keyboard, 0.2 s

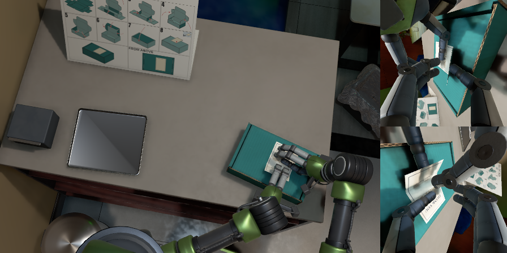R 279 1259 293, -72 55 43, -43 -83 35, 32, tips 0 -24 145, 12 26 146, -12 26 146. L 261 1255 242, 37 54 76, -24 84 -48, 18, tips 0 20 146, 12 -15 147, -12 -15 147. Base. Camera 1365, 0 96 29, 100 0 0

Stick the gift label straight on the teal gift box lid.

R> f1 z19 thumb 0 -2 0 L> r2 s1 x15 thumb 0 -1 -1
